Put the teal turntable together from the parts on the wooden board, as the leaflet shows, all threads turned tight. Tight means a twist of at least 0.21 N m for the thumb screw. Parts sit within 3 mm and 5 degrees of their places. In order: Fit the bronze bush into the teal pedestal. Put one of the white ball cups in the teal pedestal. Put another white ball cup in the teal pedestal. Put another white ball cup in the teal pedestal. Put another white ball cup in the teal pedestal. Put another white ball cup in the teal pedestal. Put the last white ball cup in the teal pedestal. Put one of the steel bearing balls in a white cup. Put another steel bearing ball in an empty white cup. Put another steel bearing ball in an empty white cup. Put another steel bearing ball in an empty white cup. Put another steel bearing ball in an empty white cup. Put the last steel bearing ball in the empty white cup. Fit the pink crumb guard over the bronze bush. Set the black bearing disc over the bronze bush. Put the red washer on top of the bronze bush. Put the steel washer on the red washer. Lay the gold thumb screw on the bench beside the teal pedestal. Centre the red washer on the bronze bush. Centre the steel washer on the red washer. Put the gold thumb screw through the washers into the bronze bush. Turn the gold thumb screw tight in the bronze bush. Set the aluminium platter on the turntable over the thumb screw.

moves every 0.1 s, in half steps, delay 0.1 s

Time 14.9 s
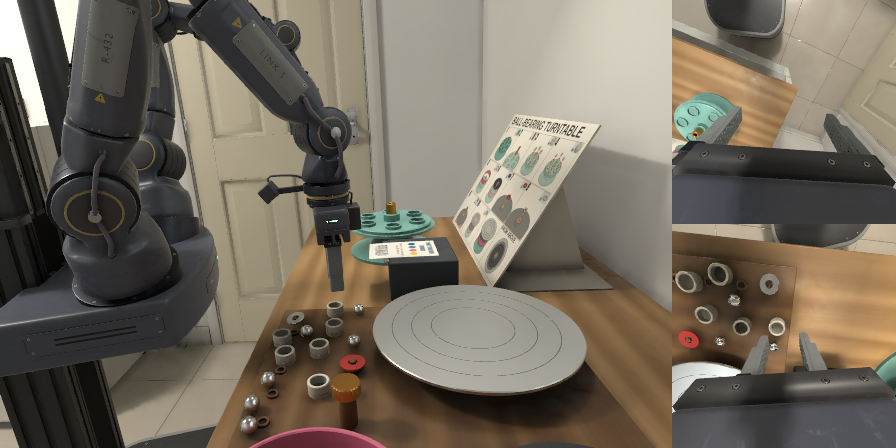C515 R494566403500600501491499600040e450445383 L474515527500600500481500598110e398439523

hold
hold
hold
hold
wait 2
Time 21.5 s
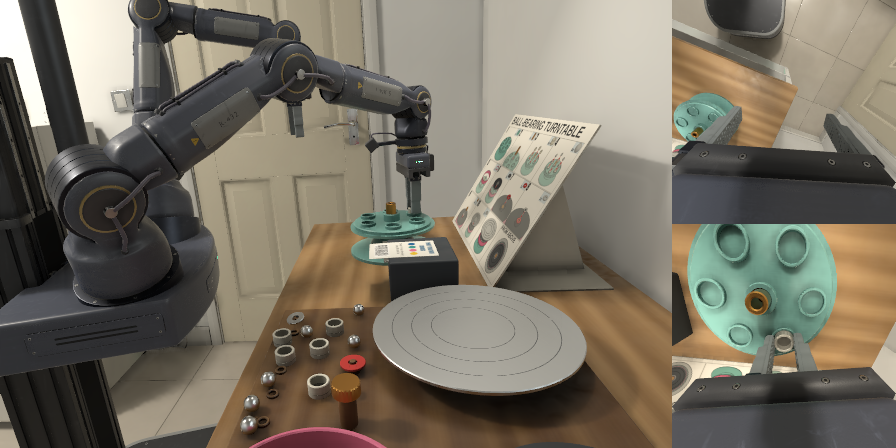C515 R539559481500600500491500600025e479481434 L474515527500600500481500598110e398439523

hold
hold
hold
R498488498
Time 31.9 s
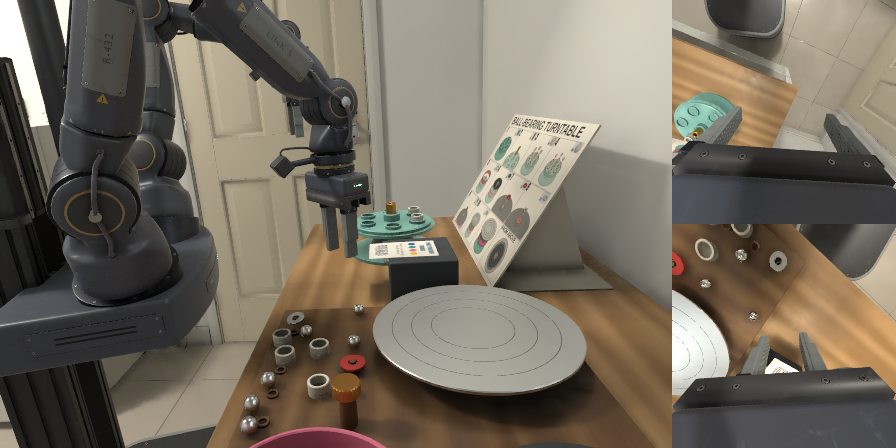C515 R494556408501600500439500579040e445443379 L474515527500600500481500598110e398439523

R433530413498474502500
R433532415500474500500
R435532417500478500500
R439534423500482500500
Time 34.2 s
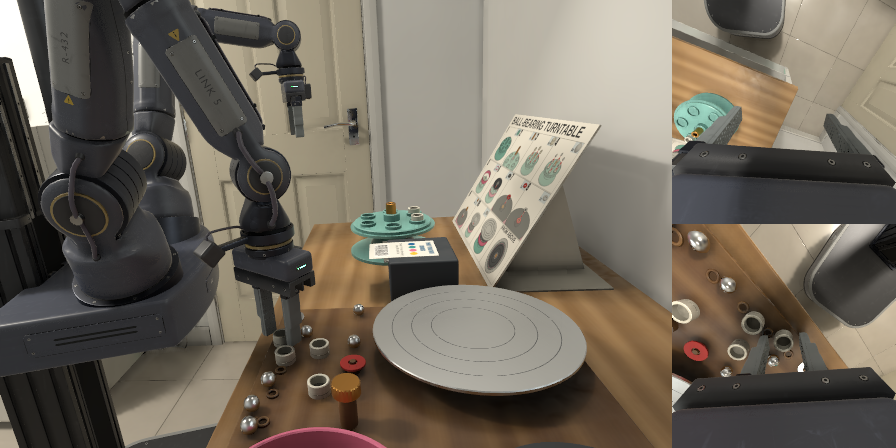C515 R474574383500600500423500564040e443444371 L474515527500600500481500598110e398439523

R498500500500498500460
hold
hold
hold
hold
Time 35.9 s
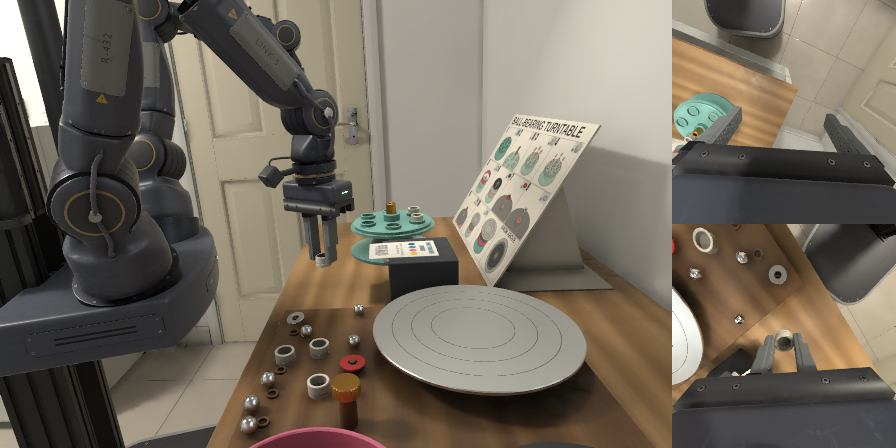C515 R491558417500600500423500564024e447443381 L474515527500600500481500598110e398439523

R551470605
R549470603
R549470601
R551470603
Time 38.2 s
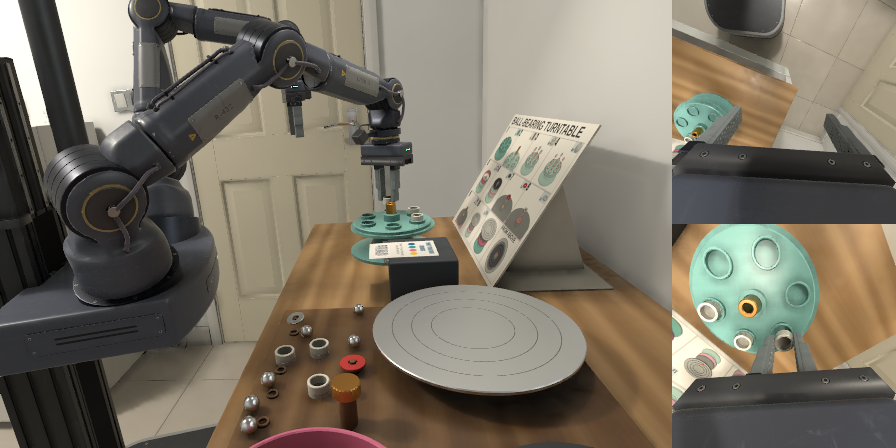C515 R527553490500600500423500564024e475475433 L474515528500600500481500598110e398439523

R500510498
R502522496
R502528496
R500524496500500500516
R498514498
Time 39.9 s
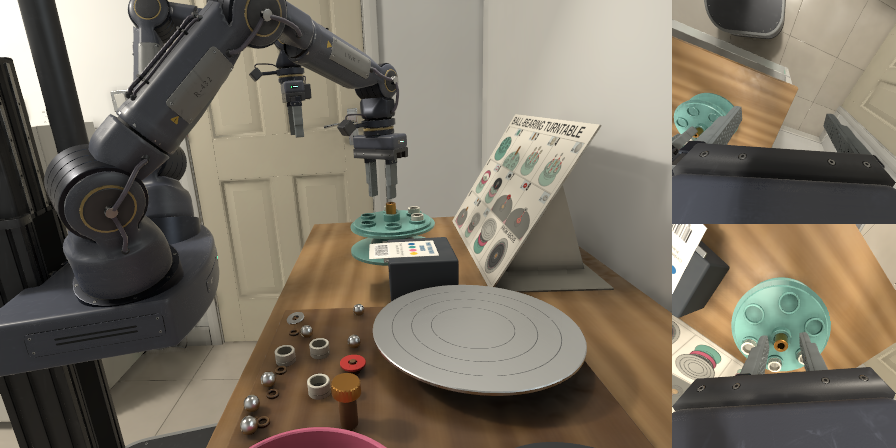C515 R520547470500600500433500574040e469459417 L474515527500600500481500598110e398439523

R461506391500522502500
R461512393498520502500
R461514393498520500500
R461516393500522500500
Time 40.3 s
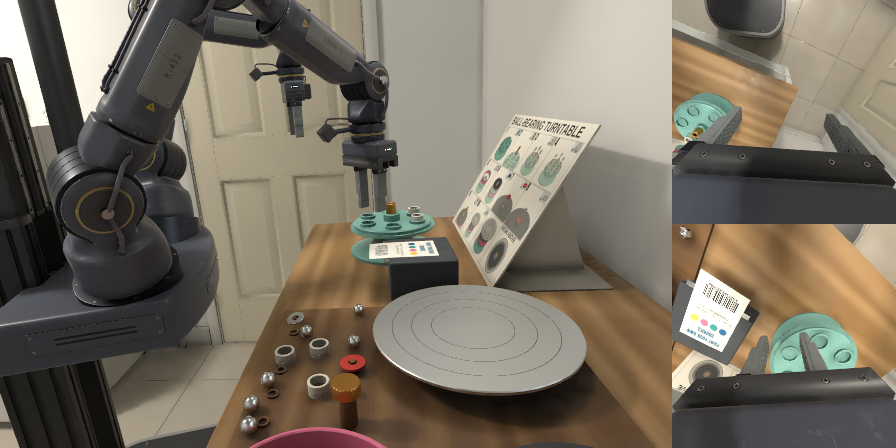C515 R513548448500600500446500584040e462450403 L474515527500600500481500598110e398439523

R461516393500522500500
R463516396500522500500
R463516396500522500500
R461518393500522500500
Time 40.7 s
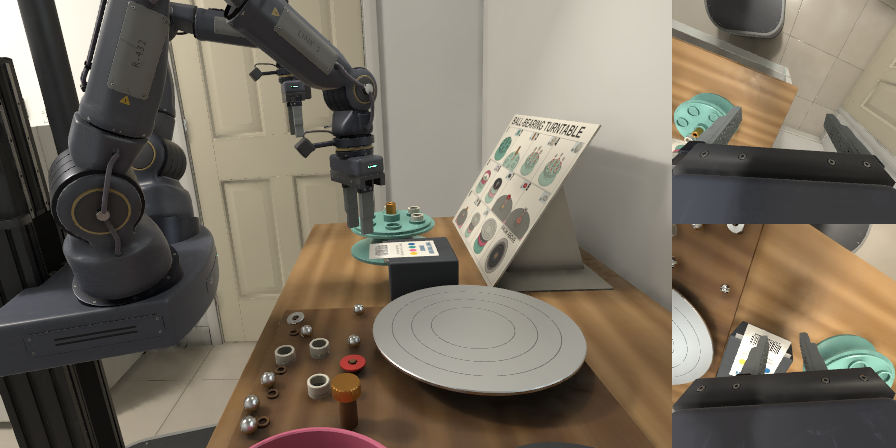C515 R505552426500600500459500591040e454445391 L474515527500600500481500598110e398439523

R461520391498522500500
R463524396498522500500
R463528398500522502500
R463532398500522502500
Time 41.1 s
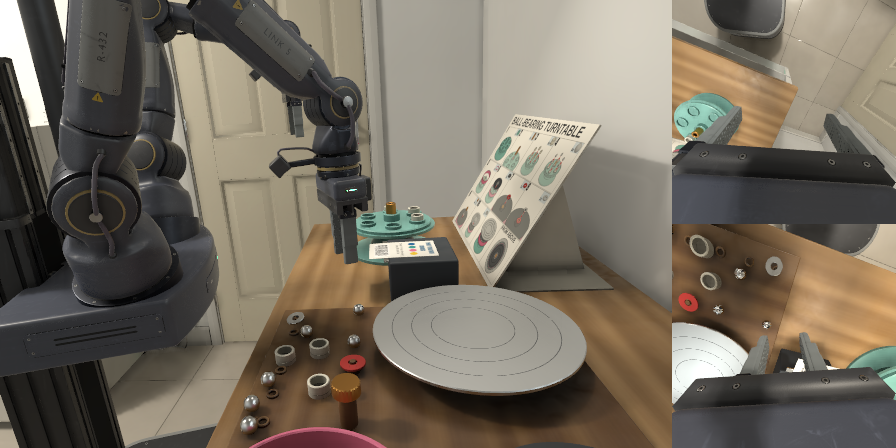C515 R498556404501600500474500597040e446443381 L474515527500600500481500598110e398439523

R463532398500520500500
R463534402498516500500
R465534408498512500500
R475532434500508500500
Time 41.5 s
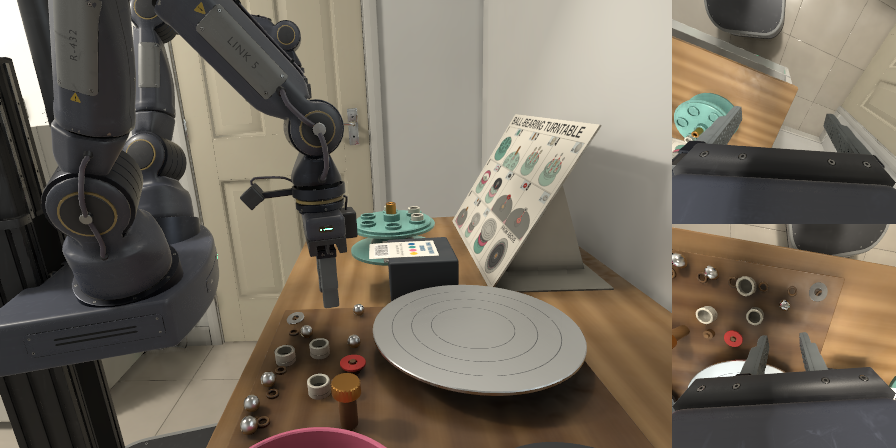C515 R491563383500600500488500599040e442443374 L474515527500600500481500598110e398439523

R485526460
R492516484
hold
hold
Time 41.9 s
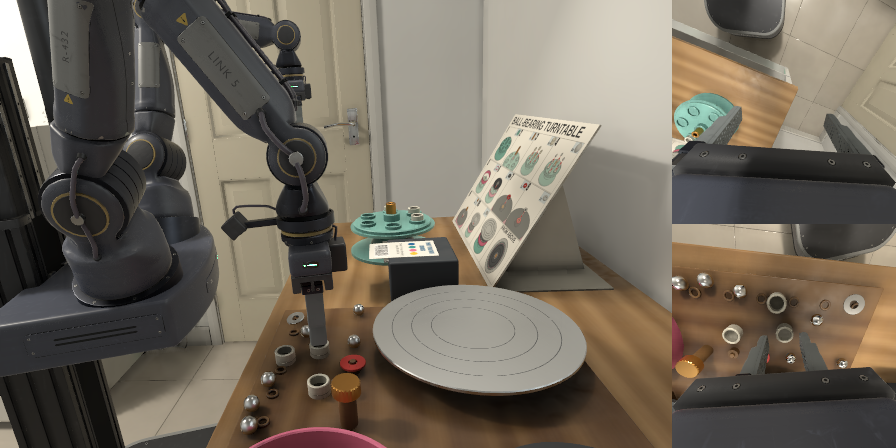C515 R488569374500600501491499600040e444445372 L474515527500600500481500598110e398439523

hold
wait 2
R500498502
hold
hold
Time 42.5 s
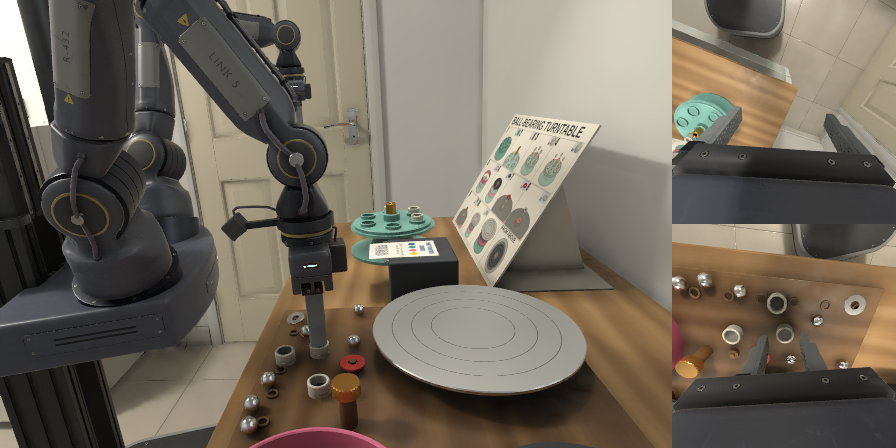C515 R488569374500600500491500600040e444445372 L474515527500600500481500598110e398439523

hold
R498512502
R498522502
R496528502
R496524500
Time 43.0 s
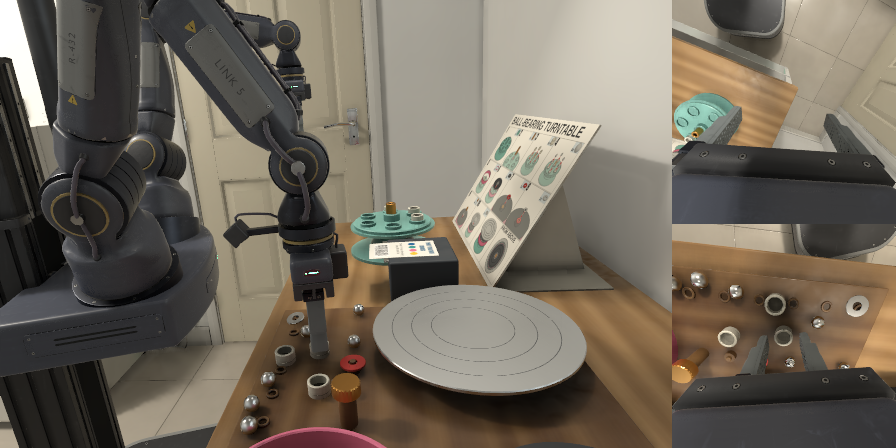C515 R488572374500600500491500600040e447446372 L474515527500600500481500598110e398439523

R498516500
hold
hold
R498498500500498500460
hold
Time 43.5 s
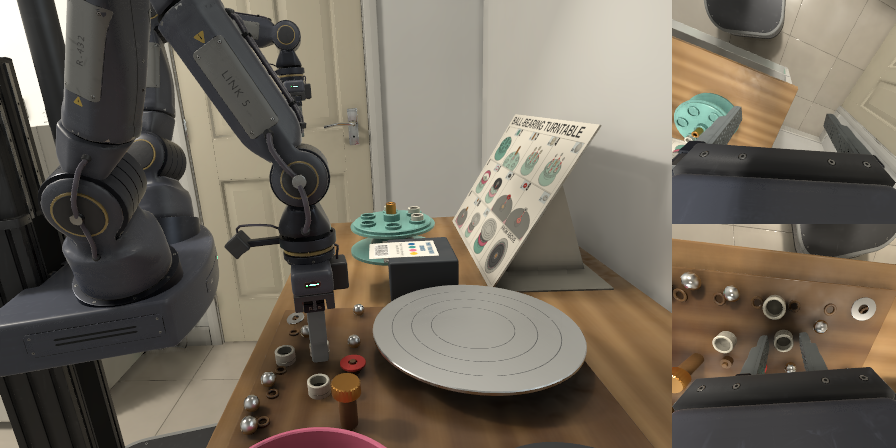C515 R488574374500600500491500600040e450447373 L474515527500600500481500598110e398439523

hold
hold
hold
hold
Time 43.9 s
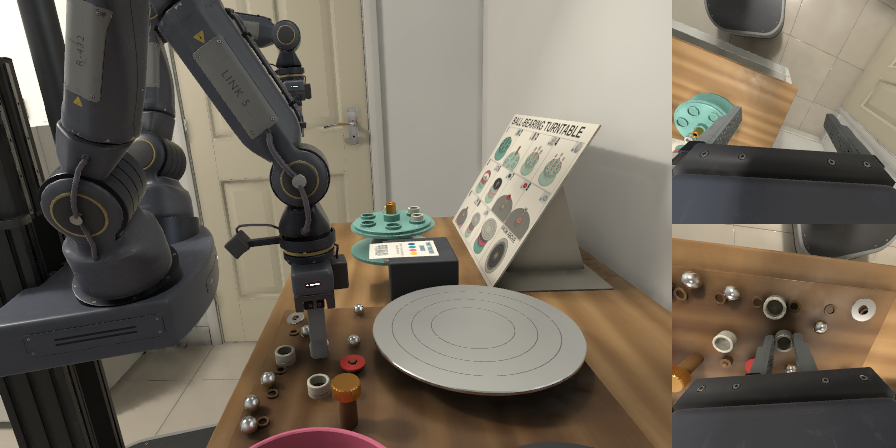C515 R488574374500600500490500600025e450447372 L474515527500600500481500598110e398439523

R498496500
R498482500
R500466506
R512452530
R525444560
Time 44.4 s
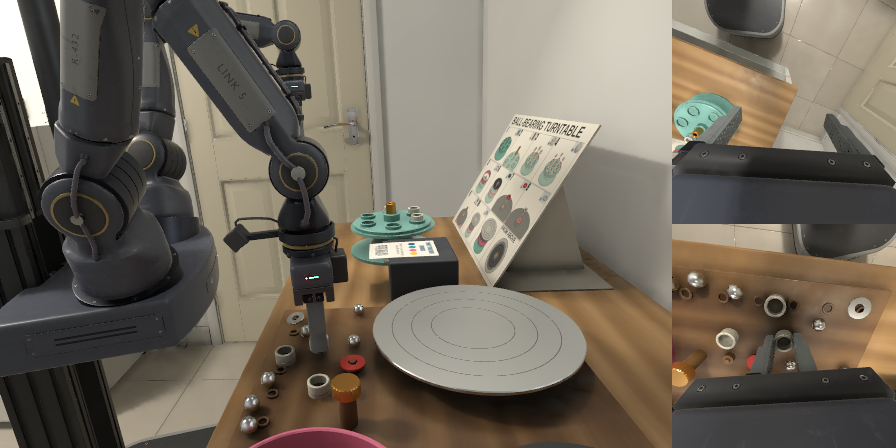C515 R488570375500600500490500600025e445445373 L474515527500600500481500598110e398439523

R537446584
R541450595
R541454599
R541456601
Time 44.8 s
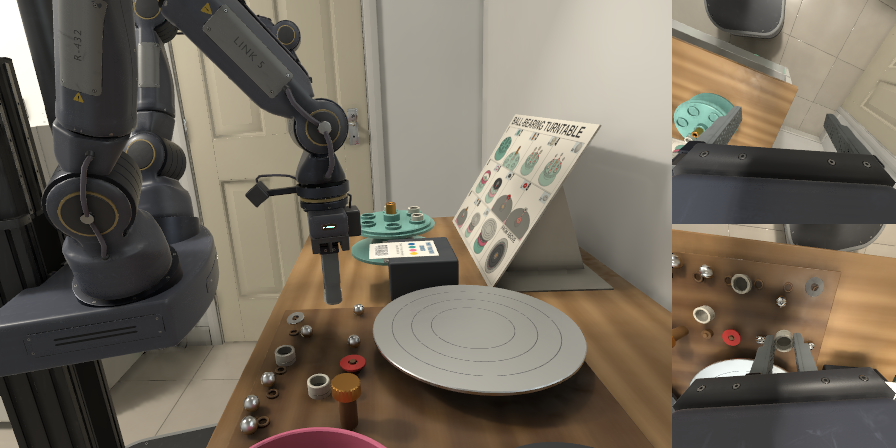C515 R494561389500600500490500600025e444443377 L474515527500600500481500598110e398439523

R543462603500500500500
R545468607
R547478609
R545486605
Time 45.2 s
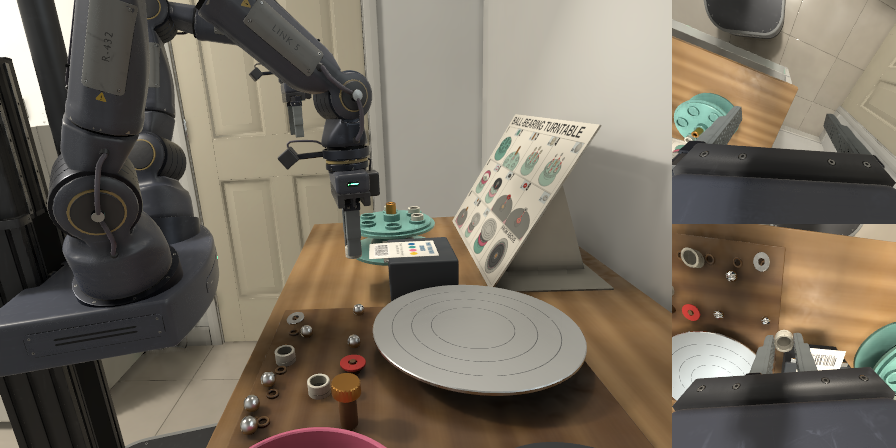C515 R504552413499600499491500600025e451444388 L474515527500600500481500598110e398439523

R545488607
R545490605
R547492607
R547498609
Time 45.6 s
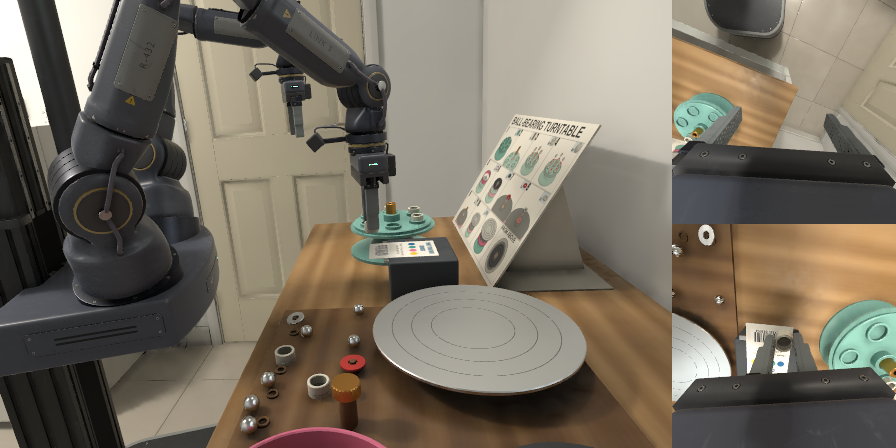C515 R513550432499600500491500600025e458448398 L474515527500600500481500598110e398439523

R545504605
R541510597
R531516570
R517518542
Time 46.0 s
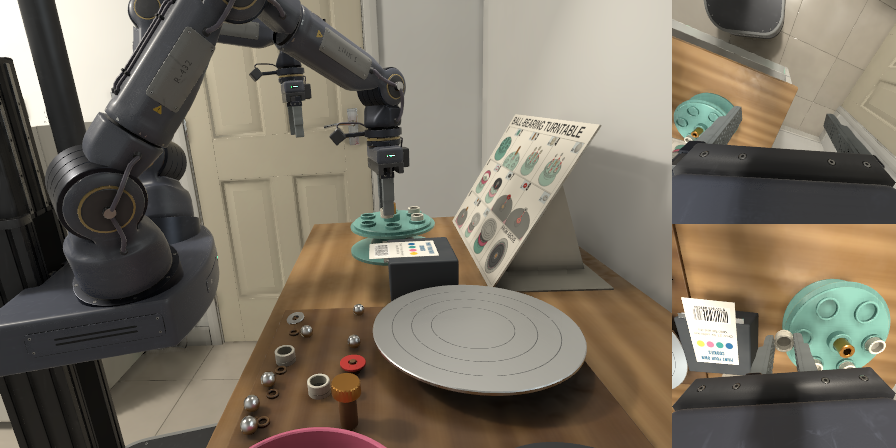C515 R522551454499600500491500600025e467456412 L474515527500600500481500598110e398439523

R508514518
hold
hold
R498498496
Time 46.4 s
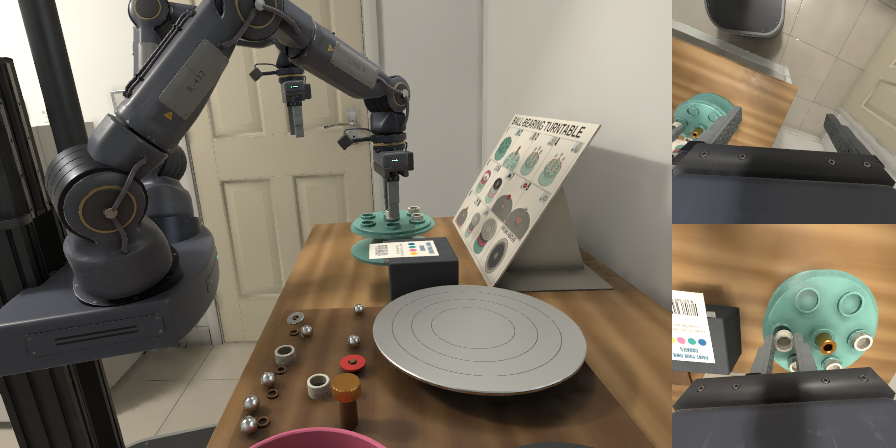C515 R525554460500600500491500600025e470460417 L474515527500600500481500598110e398439523

hold
hold
R498498496
hold
R498498496
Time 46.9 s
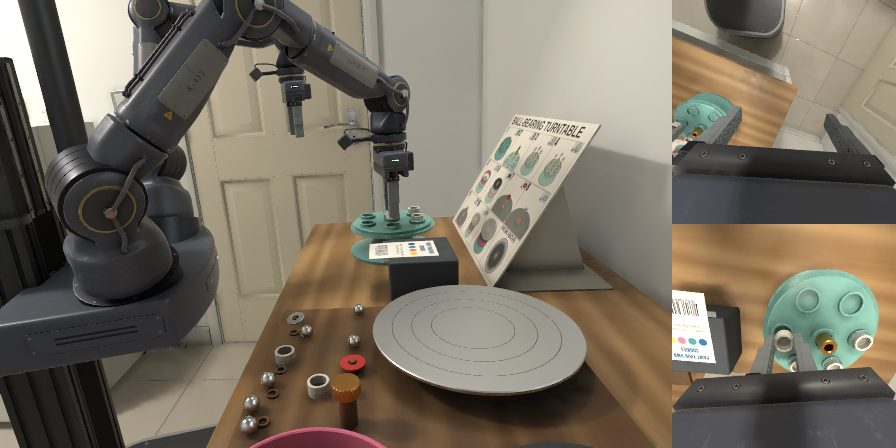C515 R525554460500600500491500600025e469460417 L474515527500600500481500598110e398439523

hold
hold
hold
R498510498
R498522498
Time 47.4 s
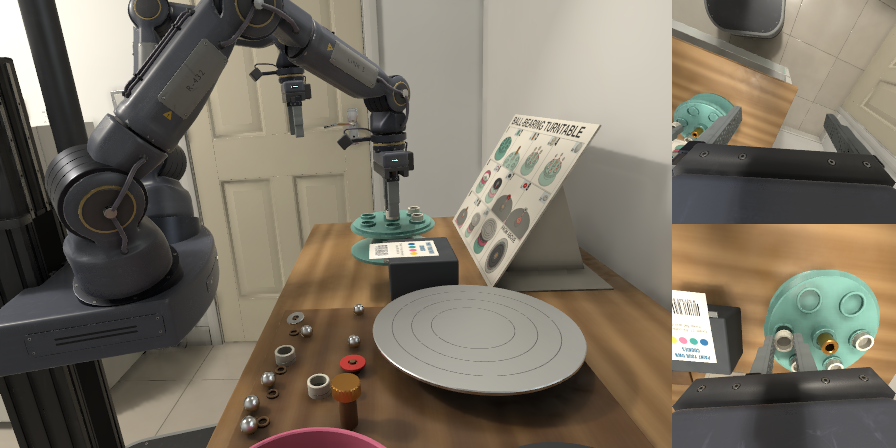C515 R525554460500600500491500600025e469459416 L474515527500600500481500598110e398439523

R498526498
R500522498500500498515
R500512498
hold
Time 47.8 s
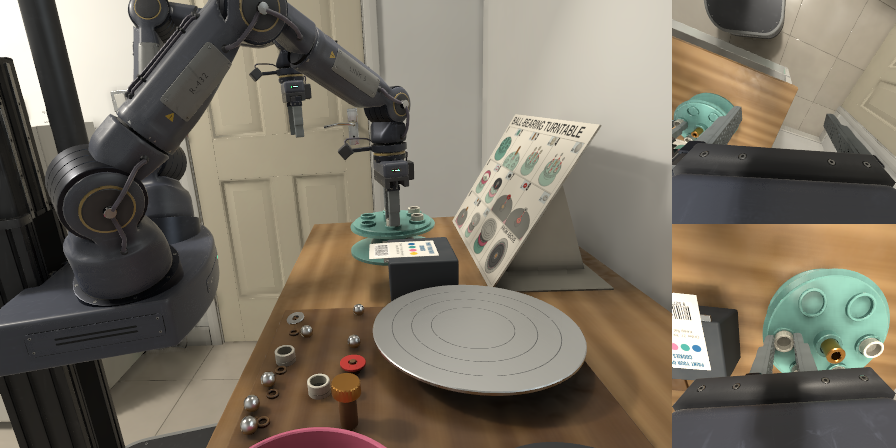C515 R525559459500600500491500600025e471461417 L474515527500600500481500598110e398439523

hold
hold
hold
R496496498
R494482492
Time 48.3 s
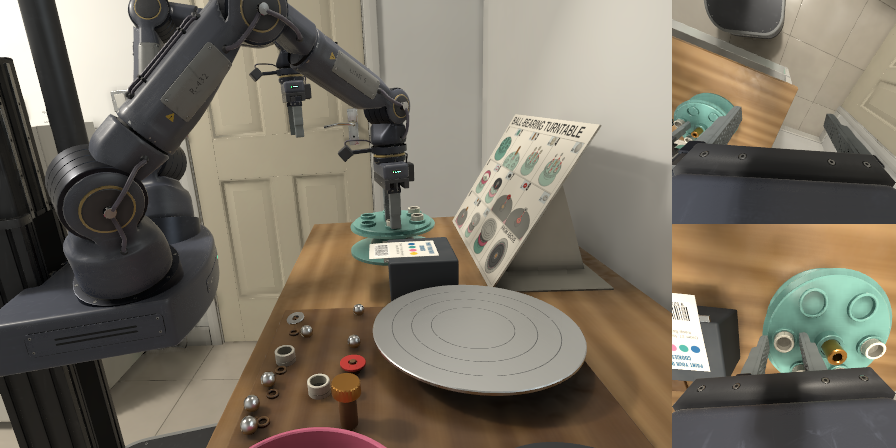C515 R525559459500600500491500600040e471461417 L474515527500600500481500598110e398439523

R488468482
R473464452
R455468421
R445478399
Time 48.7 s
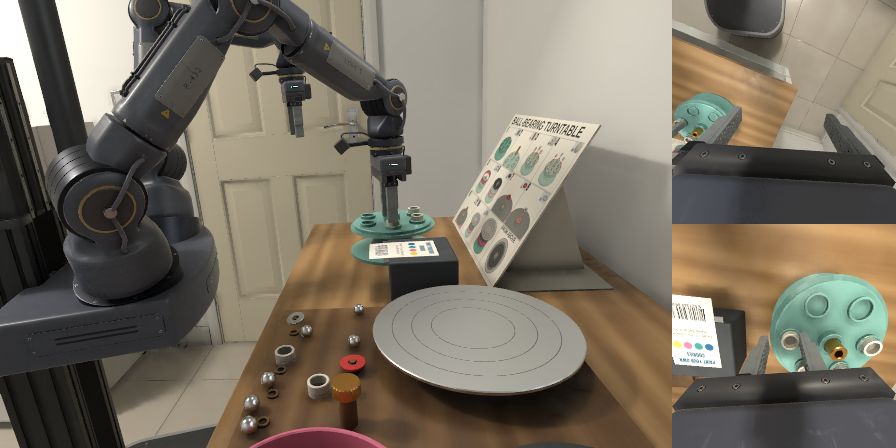C515 R522555455500600500490500600040e468457414 L474515528500600500481500598110e398439523

R441490395
R441502395
R441506393
R441510393
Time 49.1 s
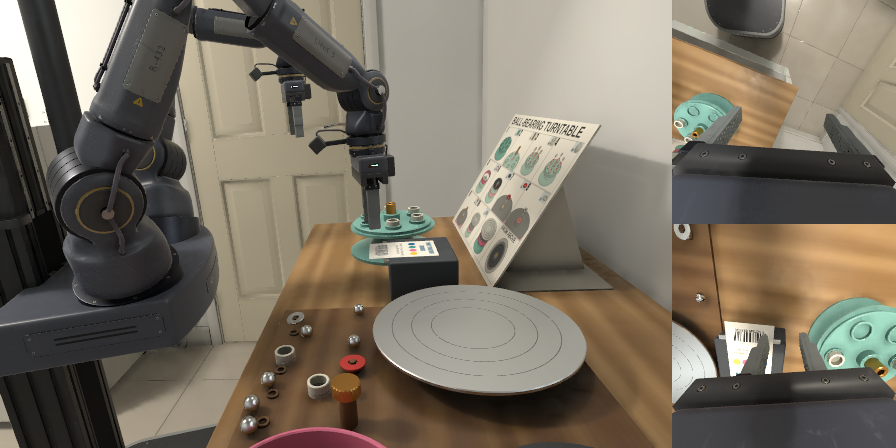C515 R511552435501600500491500600040e458448399 L474515527500600500481500598110e398439523

R441510395
R439514397
R439518395
R439524395
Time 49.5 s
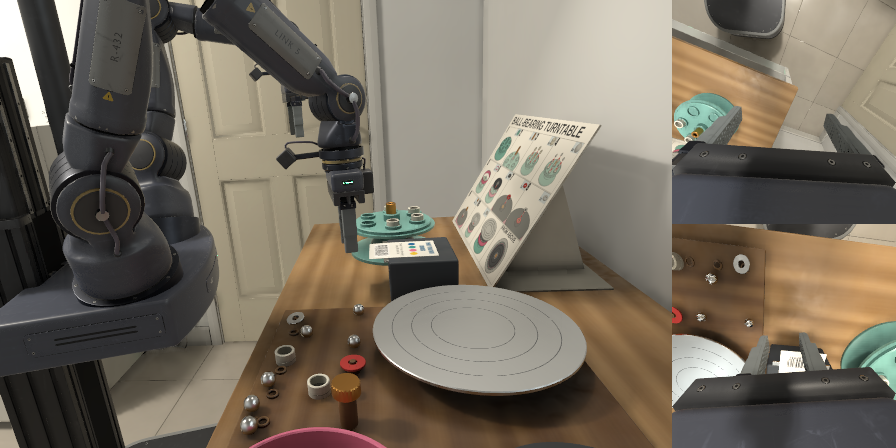C515 R499555413501600500490500600040e448443386 L474515527500600500481500598110e398439523

R443526399
R443528399
R443530397
R445530401
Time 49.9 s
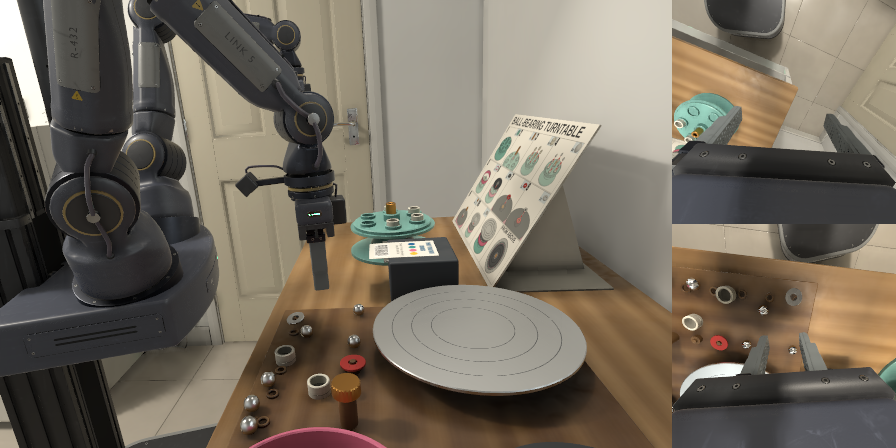C515 R487560392501600500491500600040e439442376 L474515527500600500481500598110e398439523

R447530407
R461528431
R475526458
R488516482
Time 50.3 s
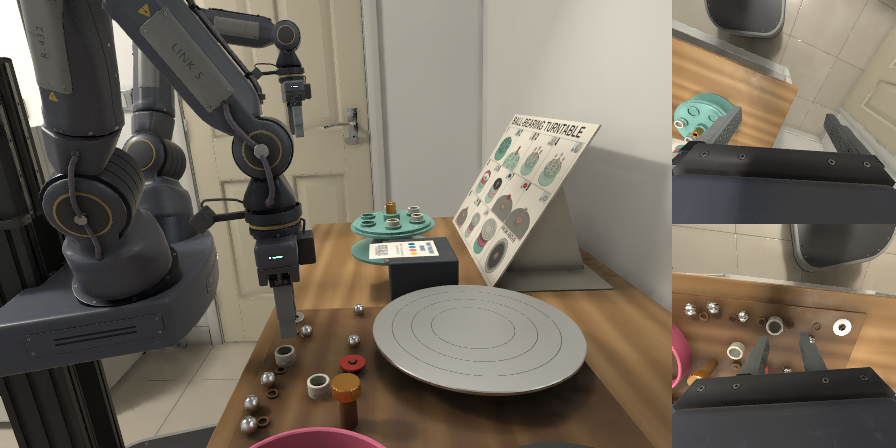C515 R478566374501600500491500600040e435442371 L474515527500600500481500598110e398439523

hold
hold
hold
hold
hold
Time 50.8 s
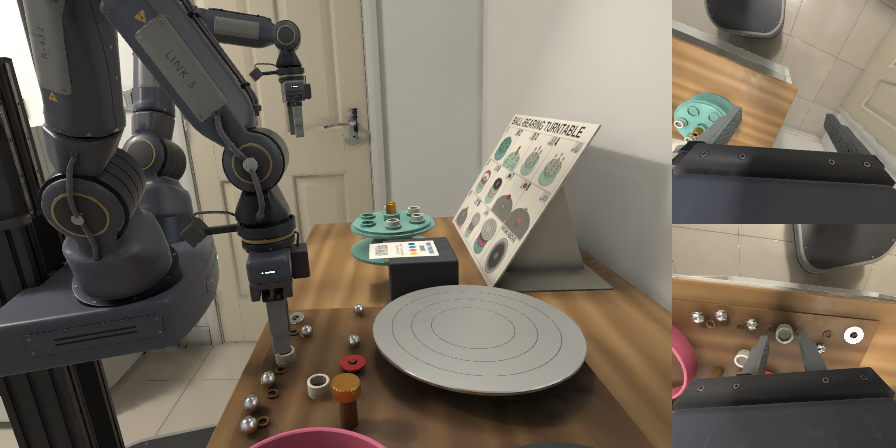C515 R476569371500600500491500600040e436442371 L474515527500600500481500598110e398439523

R500500502
hold
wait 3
R498510500
R498520500
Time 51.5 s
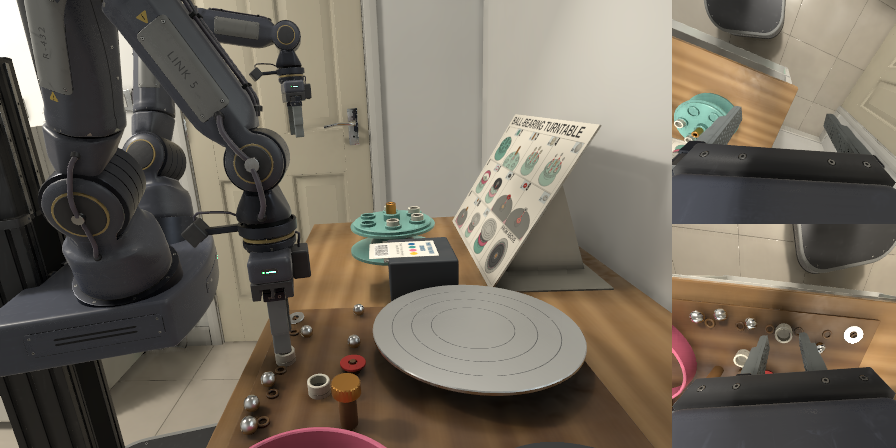C515 R476569372500600500491500600040e437442371 L474515527500600500481500598110e398439523

R496526500
R496524500500502500500
R496514500
R498506500
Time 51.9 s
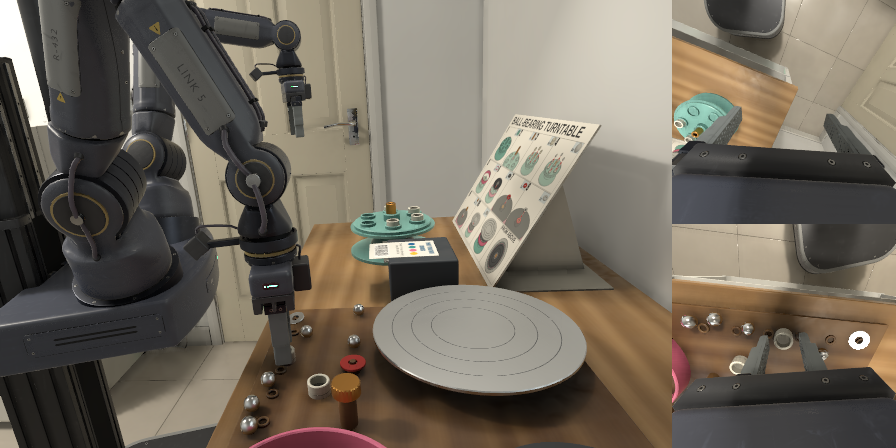C515 R476574372500600500491500600040e443444371 L474515527500600500481500598110e398439523

hold
R498498500500500500460
R500498500
hold
hold
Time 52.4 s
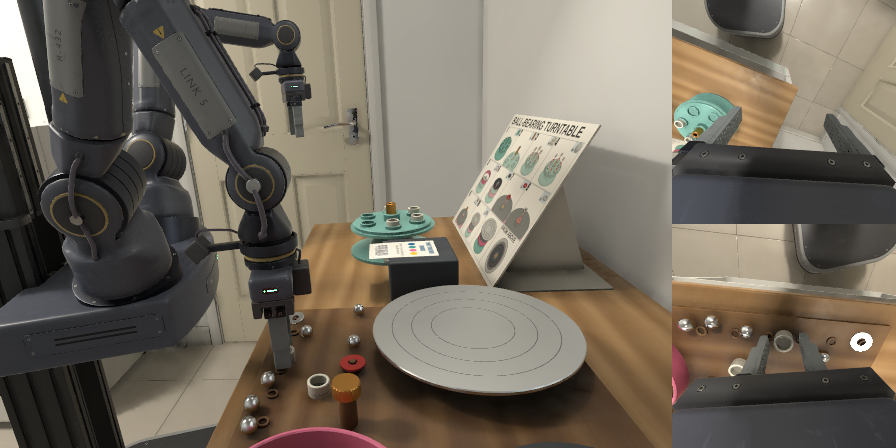C515 R476574372500600500491500600040e443444371 L474515527500600500481500598110e398439523

hold
hold
R498496500
R498482500
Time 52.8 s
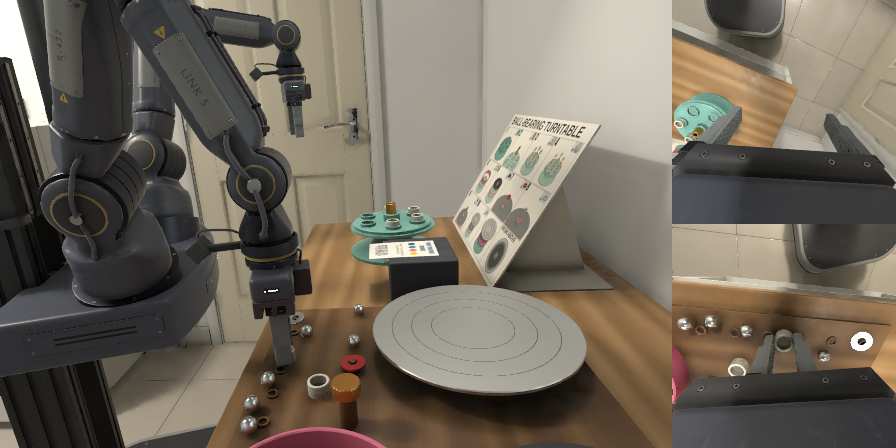C515 R476574372500600500491500600025e443445371 L474515527500600500481500598110e398439523

R502468508
R511460538
R523462572
R531466596
